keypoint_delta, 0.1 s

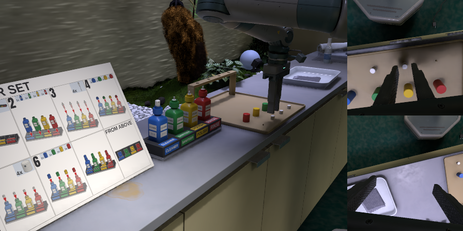R 666 149 1608, 0 100 0, -86 0 -52, 128. L 360 413 1295, 0 100 0, -60 0 -80, 30. Base. Camera 458, 0 32 95, 100 -1 0

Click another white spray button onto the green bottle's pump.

R500500500 L501509500 B500500500
